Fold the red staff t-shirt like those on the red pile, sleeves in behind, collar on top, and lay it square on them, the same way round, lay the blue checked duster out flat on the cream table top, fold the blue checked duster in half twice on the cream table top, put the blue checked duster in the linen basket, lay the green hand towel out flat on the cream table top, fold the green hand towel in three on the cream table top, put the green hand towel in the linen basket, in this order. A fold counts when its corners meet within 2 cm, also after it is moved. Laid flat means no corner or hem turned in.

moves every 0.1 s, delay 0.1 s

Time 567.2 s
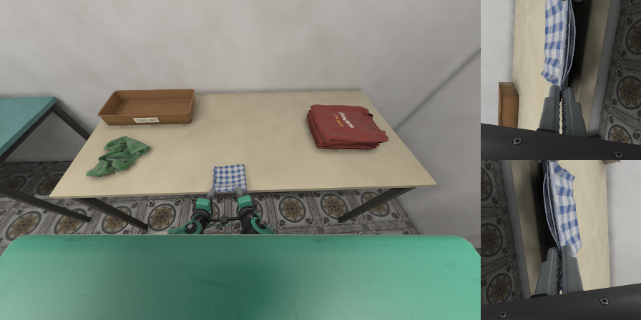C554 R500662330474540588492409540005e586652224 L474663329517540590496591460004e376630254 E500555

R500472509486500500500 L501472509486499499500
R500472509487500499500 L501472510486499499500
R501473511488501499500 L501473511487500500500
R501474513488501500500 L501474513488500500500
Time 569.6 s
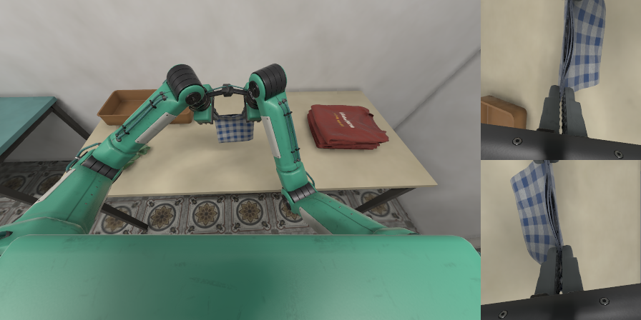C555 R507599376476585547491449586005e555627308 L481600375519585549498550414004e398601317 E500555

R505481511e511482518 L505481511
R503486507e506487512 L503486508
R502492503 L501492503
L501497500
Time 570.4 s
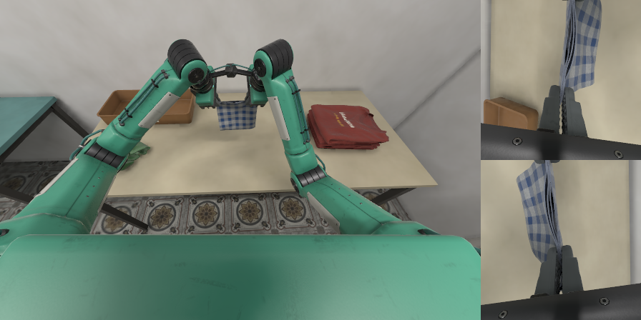C555 R509591382476585547491449586005e560619316 L483591381519585549498551414004e402596322 E500555

hold
hold
hold
hold
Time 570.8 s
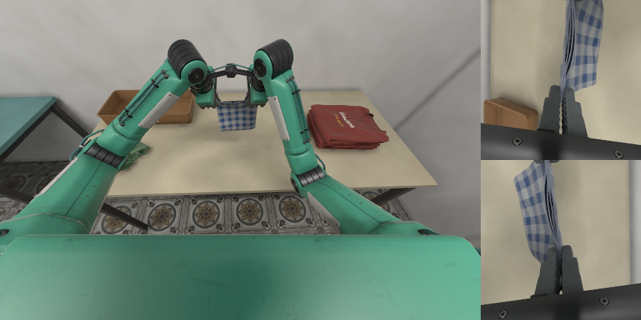C555 R509591382476585548491449586005e560619316 L483591381519585549498551414004e402596322 E500555

B502503500
B506509500
B511516500
B516523501
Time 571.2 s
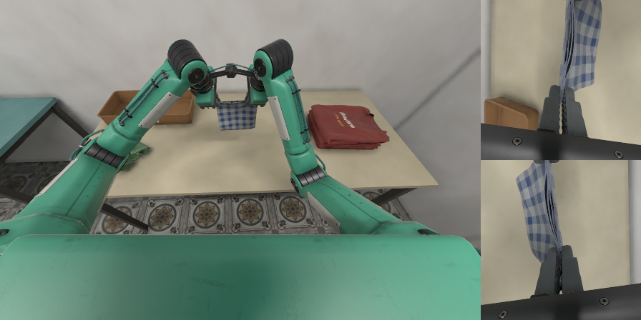C555 R508591382475584548491449586005e559619317 L483591381519585549498551414004e401596323 E500555

B521530501
B525537501
B529542501
B532547501
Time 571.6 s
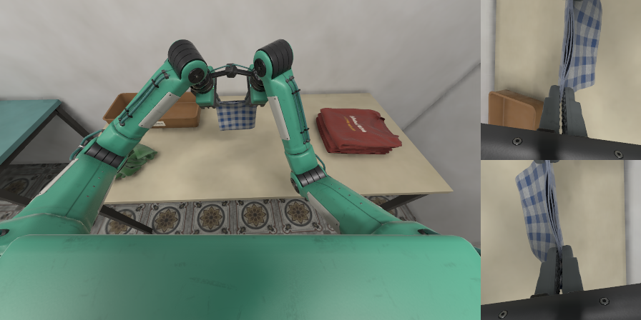C555 R509591382475585547491449586005e560619317 L483591381519585549498551414004e402596322 E500555

B535550501
B537554501
B539556501
B540558501
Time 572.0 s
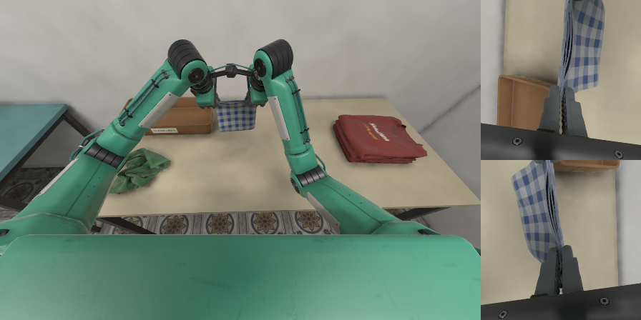C555 R509591382476585548491449586005e560619316 L483591381519585549498551414004e402596322 E500555

B540558502
B540558502
B539555501
B537553501
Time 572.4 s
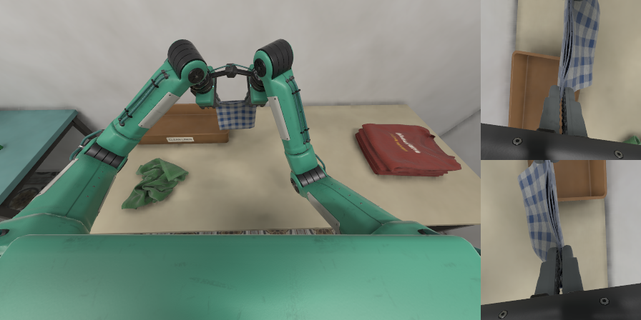C555 R509591382476585547491449586005e561619316 L483591381519585549498550414004e402596322 E500555

B534550501
B531546501
B528541501
B524535501
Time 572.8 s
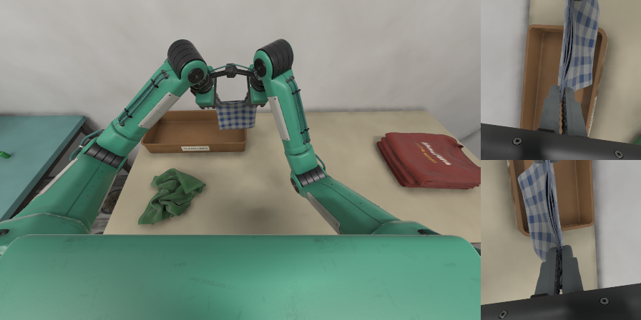C555 R509591382476585547491449586005e561619316 L483591381519585549498550414004e403596321 E500555

B520529501
B516522501
B511515500
B505508500
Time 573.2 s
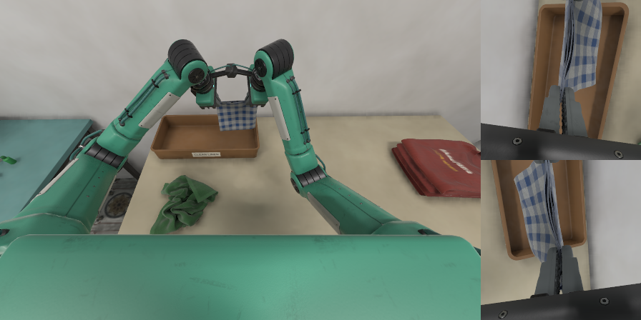C555 R509591382476585547491449586005e561619316 L483591381519585549498550414004e403596322 E500555

hold
hold
hold
hold
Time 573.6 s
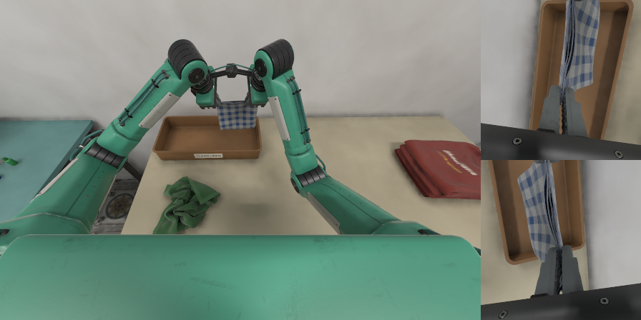C555 R509591382476585548491449586005e561619316 L483591381519585549498551414004e402596322 E500555

hold
hold
hold
hold
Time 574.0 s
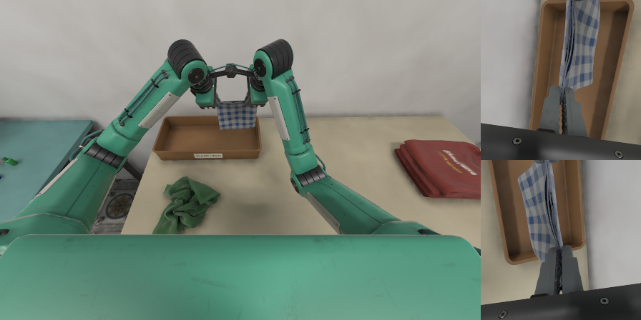C555 R509591382476585547491449586005e561619316 L483591381519585549498550414004e402596322 E500555

hold
hold
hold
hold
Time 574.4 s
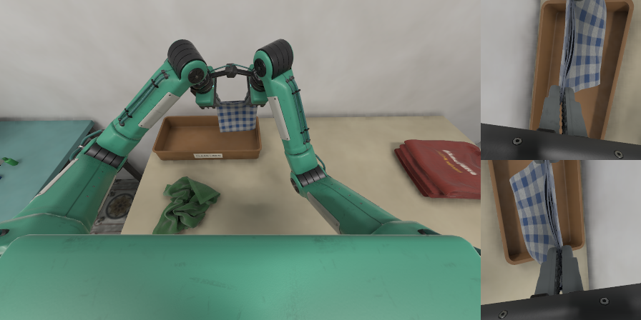C555 R509591382476585548491449586005e560619316 L483591381519585549498551414004e402596322 E500555

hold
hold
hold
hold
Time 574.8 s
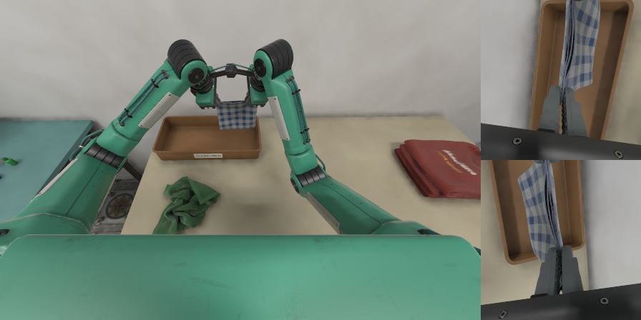C555 R509591382476585548491449586005e560619316 L483591381519585549498551414004e402596322 E500555

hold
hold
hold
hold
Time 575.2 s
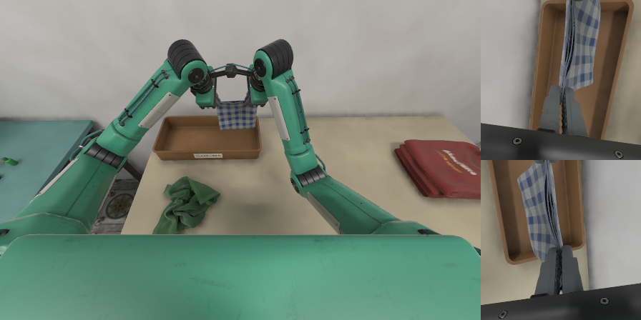C555 R509591382476585547491449586005e560619316 L483591381519585549498551414004e402596322 E500555

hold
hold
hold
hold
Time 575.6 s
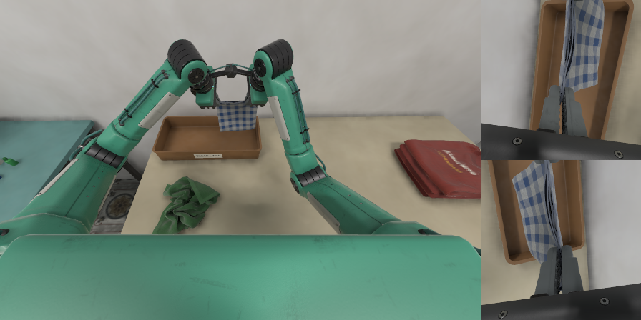C555 R509591382476585548491449586005e560619316 L483591381519585549498551414004e402596322 E500555

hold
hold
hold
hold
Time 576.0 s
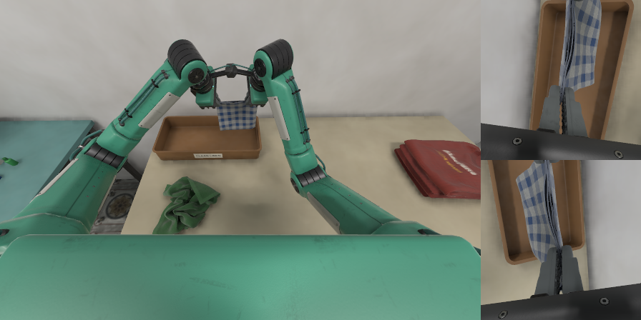C555 R509591382476585548491449586005e560619316 L483591381519585549498551414004e402596322 E500555

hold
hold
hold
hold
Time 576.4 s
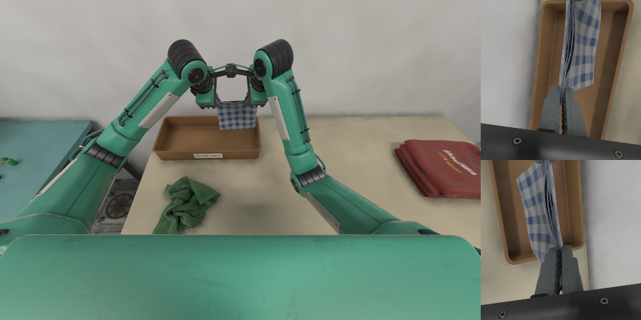C555 R509591382476585548491449586005e560619316 L483591381519585549498551414004e402596322 E500555

R501500504 L501500504
R502502510 L501502510
R503503516 L502503516
R503504519 L503504520
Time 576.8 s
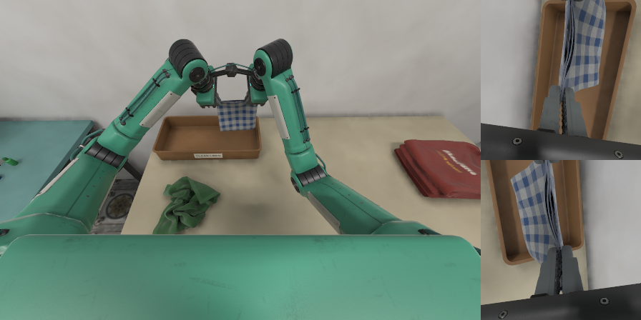C555 R509592385476585547491449586005e561618317 L483592383519585549498550414004e403595322 E500555

R503504521 L502504521
R503504521 L502504521
R504504521 L502503521
R504504521 L503504521
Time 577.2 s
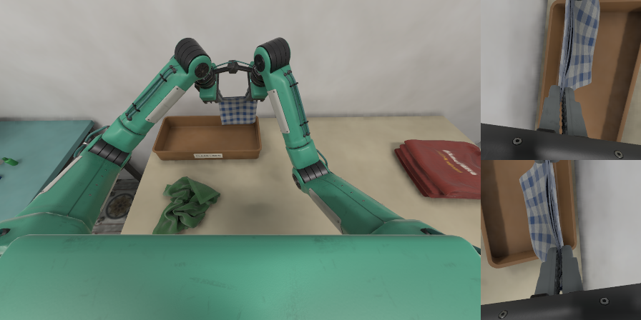C555 R510594394476585547491450586005e562616319 L484594392519585549498550414004e405594324 E500555

R503506520500500500500 L502506520
R503508518 L502509518
R502511516499500500500 L501511516499499500500
R502514515498500500500 L501514515498500500500
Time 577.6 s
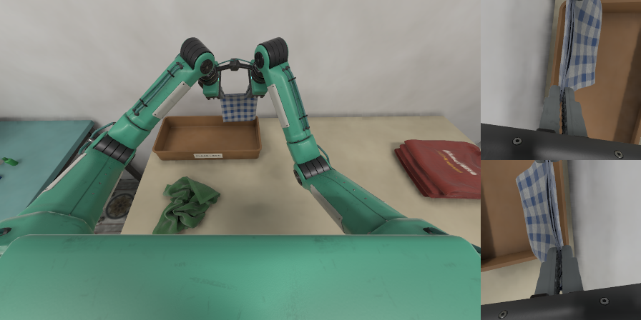C555 R510597403476585547490450586005e563613321 L485597402519585549498550414004e408594325 E500555

R502516514 L501516514498500500500
R502516513499500500500 L501517513
R502516512498500500500 L501515512499500500500
R502514511 L500514510498500500500
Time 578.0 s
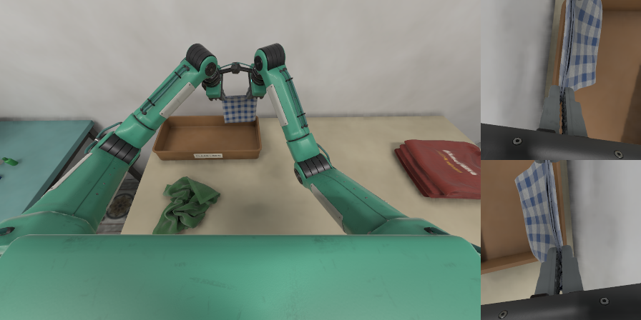C555 R511604409475586545490452587005e563612321 L485604408519586547498548412004e411595326 E500555

R502510508499500500500e495498501 L500511508
R502507505 L500508506
R501504502 L500503502
R501501500
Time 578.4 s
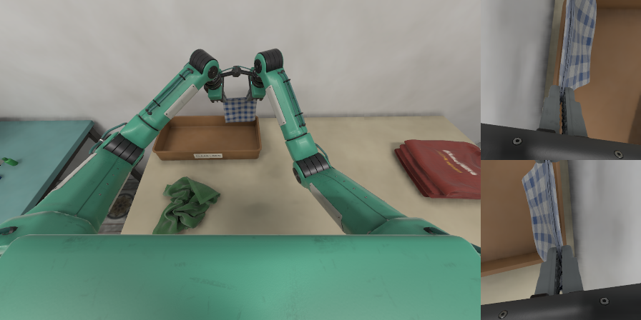C555 R511609414475587543490454588005e562612321 L486610413519587545498546411004e414595326 E500555

L500499498
hold
hold
hold
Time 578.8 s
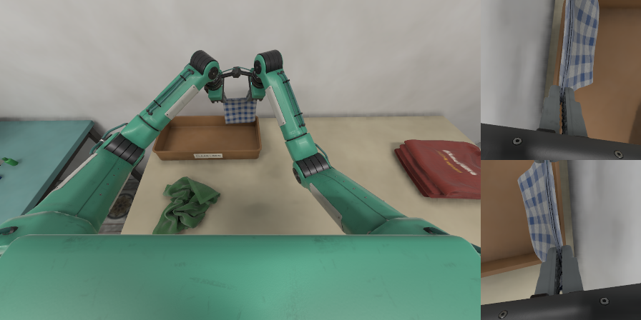C555 R511610414475587543490454588005e562612321 L486610413519587545498546411004e414596326 E500555

hold
hold
hold
hold
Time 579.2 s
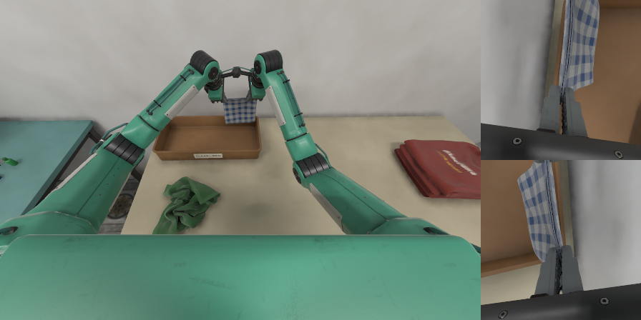C555 R511610414475587543490454588005e562612321 L486610413519587545498546411004e414596326 E500555

hold
hold
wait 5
R501502500 L500502501
R501506502 L499506503
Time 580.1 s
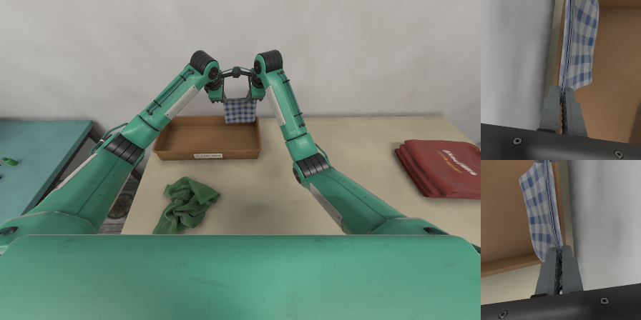C555 R511610414475587543490454588005e562612321 L486610413519587545498546411004e414596326 E500555

R501511504 L499511504
R500513506 L499513505
R501515506 L499514506
R501514506 L499515507
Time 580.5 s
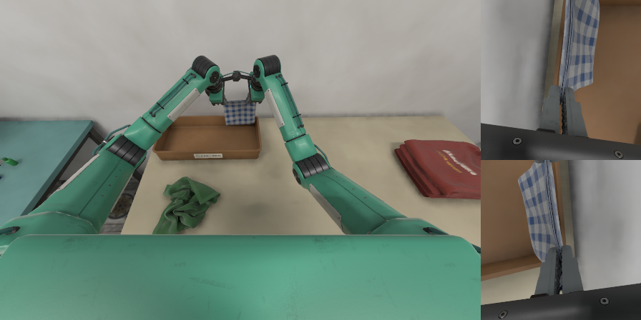C555 R511615417475587543490454588005e561613321 L486615416519587545498546411004e415597326 E500555

R501515506 L499515506
R500514506 L499515505
R500515504 L499516504499499500500
R501516503499501499500 L499516503
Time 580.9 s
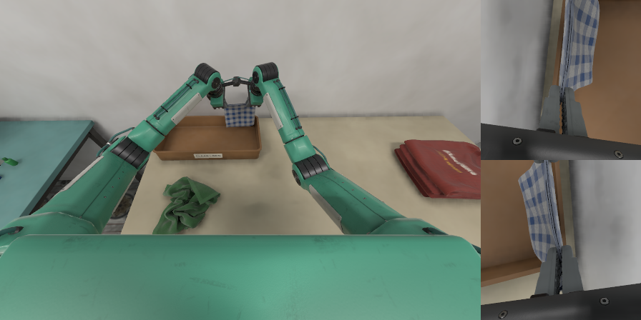C555 R511622420475587543490454588005e561613320 L485623419519587545498546411004e416599325 E500555

R501516502 L499516502499500500500
R501516500499500500500 L499516501
R501516498 L499516498499500501500
R502515496499500500500 L500515495
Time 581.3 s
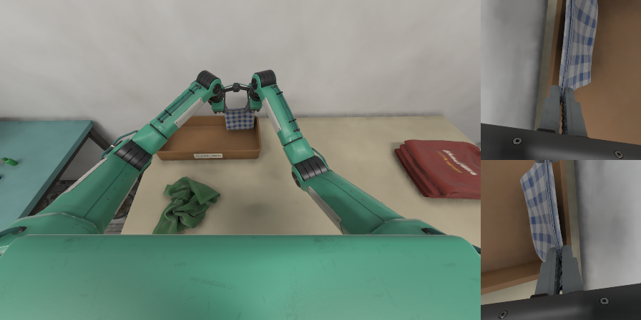C555 R511630421476588542490455589005e561614319 L485630420520588544498545411004e418601325 E500555

R502513491 L500513491499500500500
R501512488499500500500 L499512488
R501511485 L499511485498500500500
R501511485498500499500 L500511484
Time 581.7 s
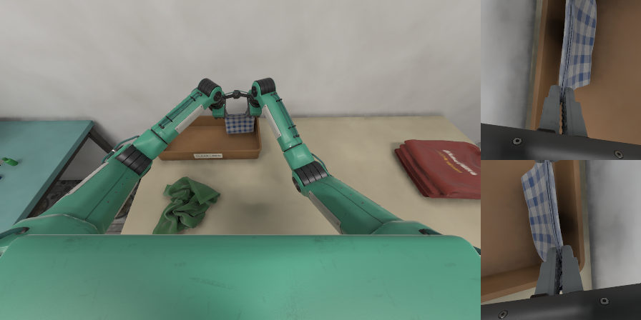C555 R511636418475588540490456589005e562618317 L485636417520588542498544410004e417604322 E500555

R502511485497501499500 L500510485498500501500
R502511484497501500500 L500511484497499500500
R502511484497500500500 L500511484497499500500
R501510484497500500500 L500510484497500500500
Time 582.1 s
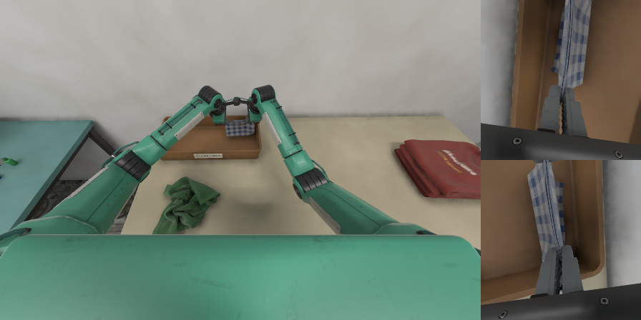C555 R511641412476590537491460591005e563623313 L486641410520590539499540409004e415608320 E500555

R501510484497500499500 L500510485497500500500
R501511484497500499500 L500510485497500500500
R502511485498500500500 L500511485497500500500
R502511485498500500500 L500512485497500500500
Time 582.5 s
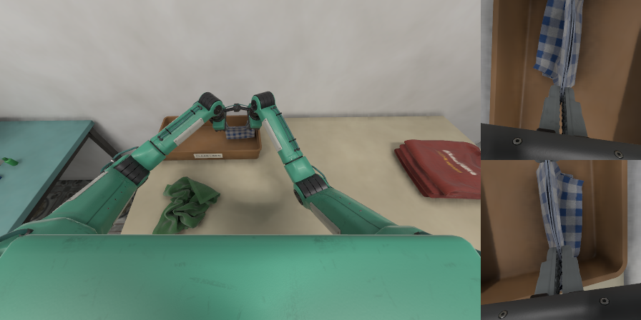C555 R511646406476591534490463593005e564626309 L486646405520591536498537407004e413611317 E500555

R502512485497500500500 L500512485
R501512485497500500500 L500511485498500501500
R501512485497500499500e498508492 L500512485497500501500
R502511486497500499500e498507492 L500511486497500500500
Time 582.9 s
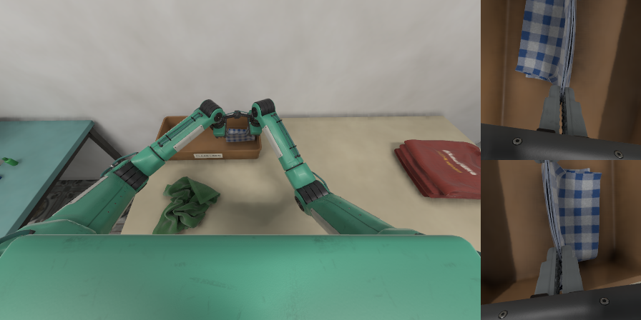C555 R512652400476592530490467594005e565630305 L486652399520593532498533406004e412614314 E500555

R502511487497500500500 L500511486497500500500
R502510488497500500500 L501510487497500500500
R502508490 L501508490497500500500
R501505492 L500506492
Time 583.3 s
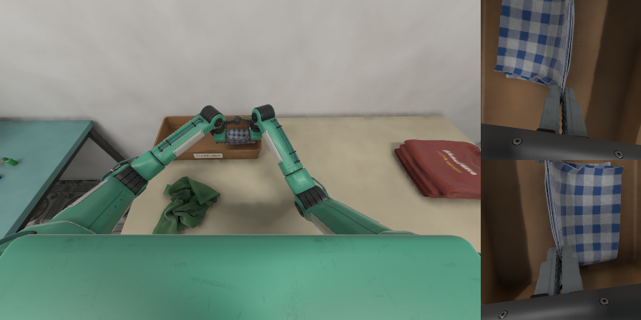C555 R512657395476594526490471595005e565633302 L487657394520594528498529404004e411617312 E500555

R501502496499500500500
R501500498
R501499499
hold
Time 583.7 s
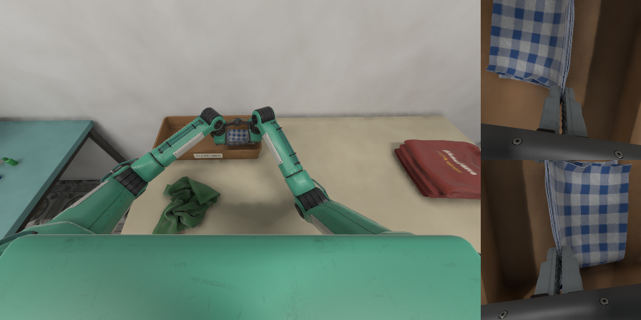C555 R512658394476594525490472595005e565634300 L486658392520594528498528404004e411618311 E500555

hold
R501500497 L500500497
R501501495 L500501495
R501503493 L500503492
R502504491 L501503491
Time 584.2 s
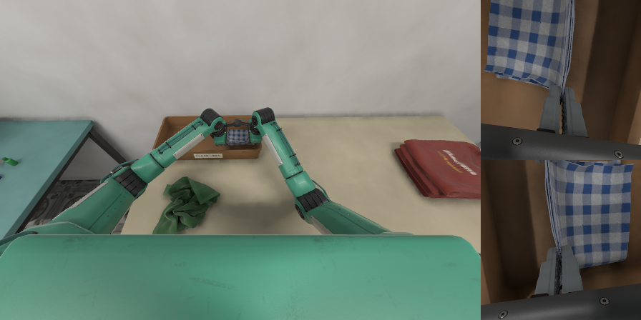C555 R512659392476594525490472595005e565635300 L486659391520594528498529404004e410618310 E500555

R502503490 L501503491
R501502491 L500502491
R501503491 L500503490
R501502491 L500502491
